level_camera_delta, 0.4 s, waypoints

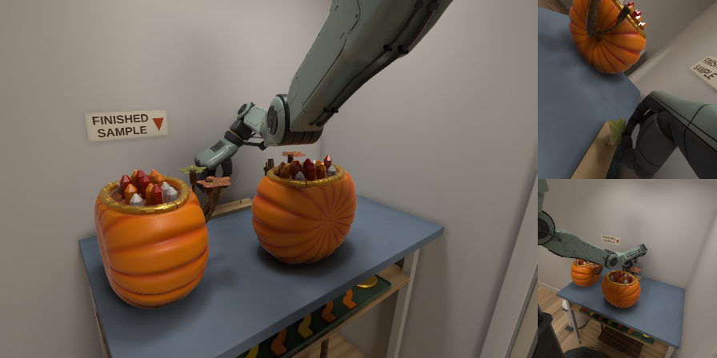R -172 335 878, -15 98 11, -78 -5 -62, 1, tips 23 40 128, 25 68 130, 8 53 77, -13 50 69. Base. Camera 414, 1 31 95, 100 -2 0

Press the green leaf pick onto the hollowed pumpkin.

R492417486498511499499t501506497i501495498m500500499r500501498 B500500500
